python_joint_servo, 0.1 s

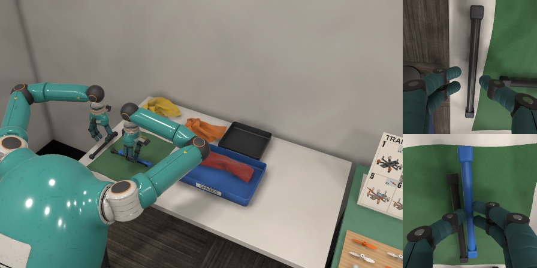R joints 115 50 -63 115 95 -99 -87, 433 -46 52, 1 0 -100, -100 4 -1, 6, tips 0 -12 145, 12 11 147, -12 11 146. L joints 112 66 -65 114 -83 95 -17, 476 146 45, 1 0 -100, 0 -100 0, 24, tips 0 21 145, 12 -20 147, -12 -20 147. Torso joints 323. Base. Camera -546 -745 1163, 71 29 -64, 42 -91 5
right.servo_j([2.008, 0.870, -1.102, 2.001, 1.660, -1.725, -1.511])
right.gripper.move(0.006)
right.move_thumb(0.000, -0.012, 0.145)
right.move_index(0.012, 0.011, 0.147)
right.move_middle(-0.012, 0.011, 0.146)
left.servo_j([1.959, 1.160, -1.139, 1.982, -1.452, 1.653, -0.293])
left.gripper.move(0.024)
left.move_thumb(0.000, 0.021, 0.145)
left.move_index(0.012, -0.020, 0.147)
left.move_middle(-0.012, -0.020, 0.147)
torso.move(0.323)
base.move(0.000, 0.000, 0.000)

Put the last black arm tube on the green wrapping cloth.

right.servo_j([2.022, 0.829, -1.114, 1.998, 1.633, -1.723, -1.482])
right.gripper.move(0.000)
right.move_thumb(0.000, 0.002, 0.139)
right.move_index(0.012, -0.001, 0.142)
right.move_middle(-0.012, -0.001, 0.142)
left.servo_j([1.953, 1.150, -1.144, 1.972, -1.464, 1.648, -0.296])
left.move_thumb(0.000, 0.022, 0.146)
left.move_middle(-0.012, -0.021, 0.147)
